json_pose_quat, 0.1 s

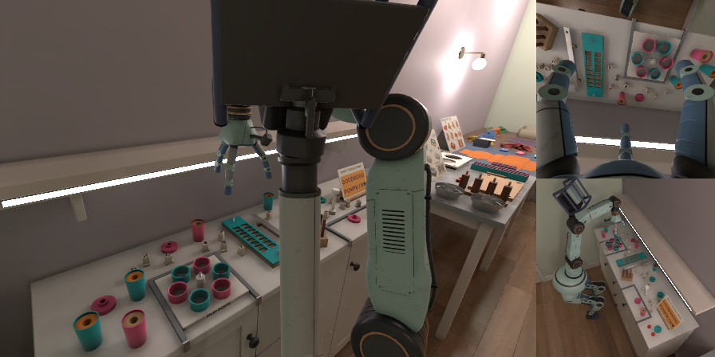R 345 204 313, 0 0 -100, 0 100 0, 142, tips 0 -82 147, 71 41 147, -71 41 147. Base. Camera -279 355 573, 87 -32 -38, -33 -94 5
{"arm": {"position": [0.345, 0.204, 0.313], "rotation": [0.000, 0.000, 1.000, -0.001], "gripper": 0.142, "thumb": [0.000, -0.082, 0.147], "index": [0.071, 0.041, 0.147], "middle": [-0.071, 0.041, 0.147]}, "base": [0.000, 0.000, 0.000]}

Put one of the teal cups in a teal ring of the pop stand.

{"arm": {"position": [0.345, 0.202, 0.313], "rotation": [0.000, 0.000, 1.000, 0.000]}, "base": [0.007, -0.017, 0.080]}
